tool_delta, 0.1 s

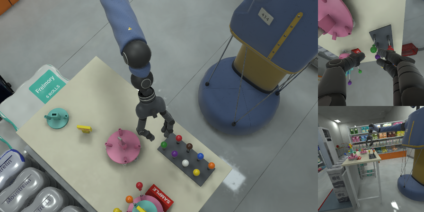R 6 1252 330, 21 84 -50, 92 1 40, 33, tips 0 -28 177, 15 27 178, -15 27 178. Base. Camera 2260, 1 94 33, 100 -1 0

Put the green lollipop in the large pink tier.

R499508508501499501499t500499500i500499500m500500500 B500500500
